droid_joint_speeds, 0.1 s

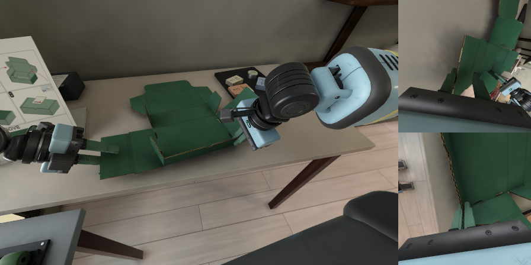R joints 132 59 -94 132 78 -77 -20, 469 -210 50, 31 12 -94, 95 6 32, 2. L joints 123 57 -94 109 119 -45 44, 522 136 50, 9 -74 -67, 8 -66 74, 37. Torso joints 256. Base. Head -17 48. Camera 234 -23 394, 64 -20 -74, -29 -96 0

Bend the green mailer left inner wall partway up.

[0.04, -0.17, -0.05, 0.04, -0.09, -0.24, 0.16, 1.00, 0.04, 0.01, -0.01, 0.04, -0.05, -0.01, 0.06, 1.00, 0.000, 0.000, 0.000, 0.00, 0.00, 0.00]
